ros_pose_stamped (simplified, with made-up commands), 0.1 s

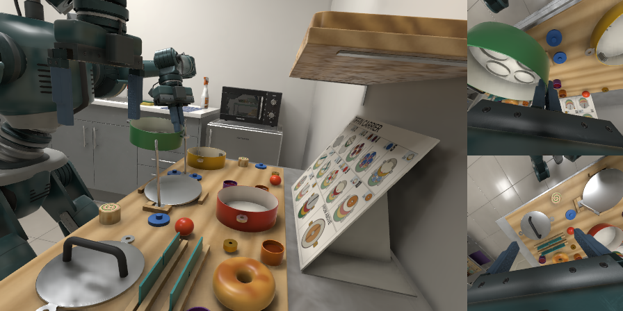R 387 -238 1064, 0 0 -100, 26 97 0, 110. L 370 121 990, 33 -23 -92, 60 80 2, 4. Base. Camera 650 -600 1127, -14 96 -26, 98 18 11
right_pose: {position: {x: 0.3865, y: -0.2381, z: 1.0640}, orientation: {x: -0.129, y: -0.992, z: 0.000, w: 0.000}}
right_gripper: {position: 0.1100}
left_pose: {position: {x: 0.3704, y: 0.1208, z: 0.9899}, orientation: {x: 0.314, y: 0.927, z: -0.056, w: 0.196}}
left_gripper: {position: 0.0039}
base: {forward: 0.0000, left: 0.0000, turn_left: 0.000}

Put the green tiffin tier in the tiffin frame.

right_pose: {position: {x: 0.3862, y: -0.2386, z: 1.0641}, orientation: {x: -0.129, y: -0.992, z: 0.000, w: 0.000}}
left_pose: {position: {x: 0.3690, y: 0.1267, z: 0.9948}, orientation: {x: 0.316, y: 0.925, z: -0.062, w: 0.199}}
left_gripper: {position: 0.0000}
base: {forward: 0.0002, left: 0.0000, turn_left: 0.000}
